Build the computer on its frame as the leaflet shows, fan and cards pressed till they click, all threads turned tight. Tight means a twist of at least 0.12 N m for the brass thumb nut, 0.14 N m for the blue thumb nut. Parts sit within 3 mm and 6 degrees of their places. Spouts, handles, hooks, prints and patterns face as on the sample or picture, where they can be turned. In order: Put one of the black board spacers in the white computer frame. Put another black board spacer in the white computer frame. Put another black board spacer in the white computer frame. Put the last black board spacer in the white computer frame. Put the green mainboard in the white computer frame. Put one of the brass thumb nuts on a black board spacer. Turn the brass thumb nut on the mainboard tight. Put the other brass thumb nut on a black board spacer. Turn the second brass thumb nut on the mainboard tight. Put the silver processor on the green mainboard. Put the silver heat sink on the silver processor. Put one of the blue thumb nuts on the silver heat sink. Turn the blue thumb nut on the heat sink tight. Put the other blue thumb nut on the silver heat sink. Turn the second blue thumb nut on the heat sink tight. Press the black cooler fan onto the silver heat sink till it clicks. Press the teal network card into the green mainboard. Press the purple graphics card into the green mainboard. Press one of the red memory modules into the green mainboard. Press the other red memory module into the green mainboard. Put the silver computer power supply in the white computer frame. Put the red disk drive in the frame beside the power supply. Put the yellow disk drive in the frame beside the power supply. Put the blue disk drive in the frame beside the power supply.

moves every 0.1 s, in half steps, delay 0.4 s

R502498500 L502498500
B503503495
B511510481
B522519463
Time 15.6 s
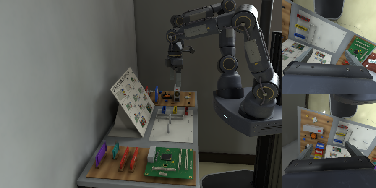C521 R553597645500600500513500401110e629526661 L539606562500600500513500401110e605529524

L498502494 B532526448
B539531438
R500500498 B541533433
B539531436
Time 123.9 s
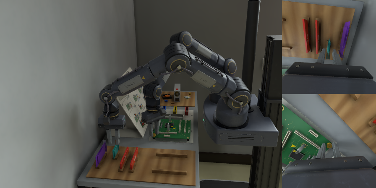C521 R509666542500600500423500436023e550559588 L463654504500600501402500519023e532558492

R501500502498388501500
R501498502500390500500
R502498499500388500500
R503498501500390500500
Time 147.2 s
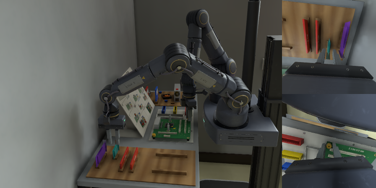C521 R560667580500600501523501403023e573534601 L463654504500600501402500519023e532558492

R501500502502386499500
R500500500499382498500
R503500501499382498500
R503500501500388500500
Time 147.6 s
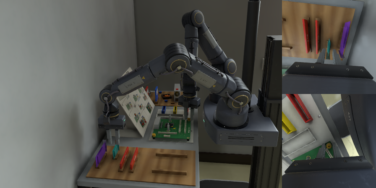C521 R560666580500600501588501452023e569536609 L463654504500600501402500519023e532558492

R503498501500388500500
R503498501500384500500
R503500501500384500500
R502500499499386498500
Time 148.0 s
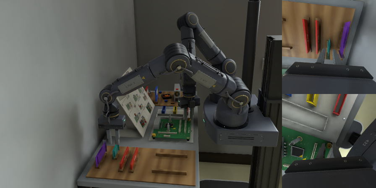C521 R560667580500600501594500533023e563539617 L463654504500600501402500519023e532558492

R502498499499388498500
R503498501500388500500
R503500501500402500500
R503500501500422500494
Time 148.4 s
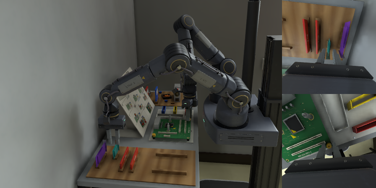C521 R560666580499600501539499592023e559543624 L463654504500600501402500519023e532558492

R500500500500456500500
R503500501500482500500
hold
R503498501500506500494
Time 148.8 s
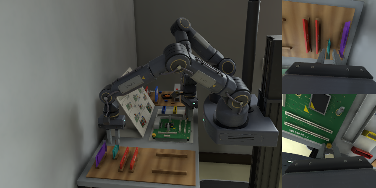C521 R560666580500600501464499593023e556547629 L463654504500600501402500519023e532558492

R503498501500530500500
R503498501498558501494
R503498501498586501500
R503498501500606500500
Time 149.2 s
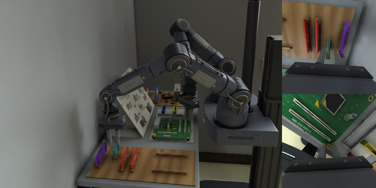C521 R560666580500600501446499584017e555549630 L463654504500600501402500519023e532558492

R503498501500616500500
R503498501500616500500
R503498501501618502500
R503498501501614502500
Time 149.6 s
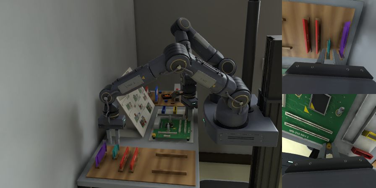C521 R560666580499600500480500598017e557546628 L463654504500600501402500519023e532558492

R503498501500614500500
R503498501500618500500
R502498499500614500500
R502498499500616500500
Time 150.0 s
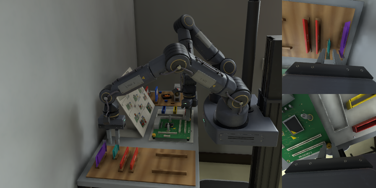C521 R560666580499600500559500580017e561542622 L463654504500600501402500519023e532558492

R502498499501616502500
R502498499501614502500
R502498499501614502500
R502498499498616501500
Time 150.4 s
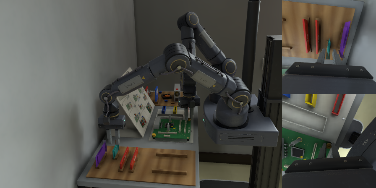C521 R560667580500600501599500511017e565538615 L463654504500600501402500519023e532558492

R500498500499614503500
R500498500501614502500
R500498500501616502500
R500498500501616502500e517496475
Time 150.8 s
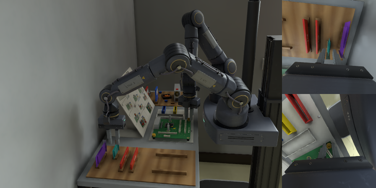C521 R560667580501600501575501434017e570535607 L463654504500600501402500519023e532558492

R501498502501614502500
R501498502500616500500
R501498502501614502500
R501498502501616502500
